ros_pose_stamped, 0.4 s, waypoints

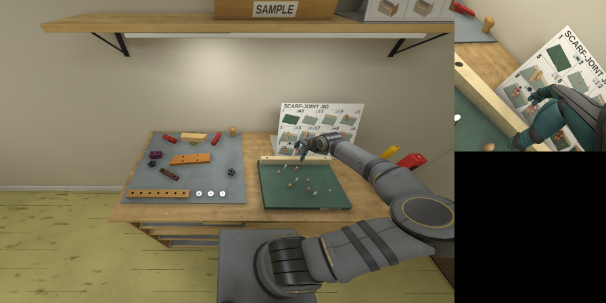R 512 -200 972, 1 -1 -100, 100 -2 1, 71, tips 13 -3 104, 20 81 106, 6 81 106. Base. Head 0 49. Camera 18 158 1544, 66 0 -75, 0 -100 0
pose: {position: {x: 0.5116, y: -0.2002, z: 0.9723}, orientation: {x: 0.712, y: 0.702, z: 0.001, w: 0.009}}
gripper: {position: 0.0706}
thumb: {thumb_x: 0.0127, thumb_y: -0.0025, thumb_z: 0.1044}
index: {index_x: 0.0200, index_y: 0.0807, index_z: 0.1057}
middle: {middle_x: 0.0057, middle_y: 0.0806, middle_z: 0.1056}
base: {forward: 0.0000, left: 0.0000, turn_left: 0.000}
head: {pan: 0.000, tilt: 0.849}

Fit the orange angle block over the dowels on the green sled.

pose: {position: {x: 0.5121, y: -0.1984, z: 0.9722}, orientation: {x: 0.713, y: 0.702, z: 0.001, w: 0.009}}
gripper: {position: 0.0701}
thumb: {thumb_x: 0.0128, thumb_y: -0.0024, thumb_z: 0.1044}
index: {index_x: 0.0199, index_y: 0.0809, index_z: 0.1057}
middle: {middle_x: 0.0057, middle_y: 0.0809, middle_z: 0.1055}
base: {forward: 0.0016, left: 0.0182, turn_left: 0.000}
